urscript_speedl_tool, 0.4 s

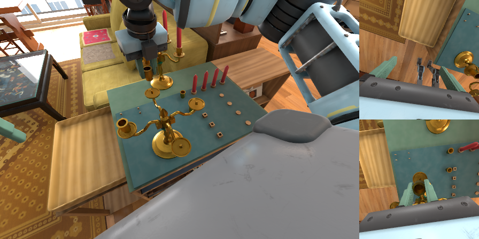R -99 242 359, -10 98 16, 84 0 54, 27. L -370 228 94, 0 100 0, 85 0 53, 110. Base. Head -32 54. Camera 533, 0 81 59, 100 0 0

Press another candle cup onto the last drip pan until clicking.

speedl(in_tool([-0.011, -0.001, 0.054, 0.00, 0.00, 0.00]), a=5) # right
rq_move(215) # right
speedl(in_tool([0.000, 0.000, 0.000, 0.00, 0.00, 0.00]), a=5) # left
rq_move(0) # left
set_base([0.000, 0.000, 0.000])
set_head([0.00, 0.00])
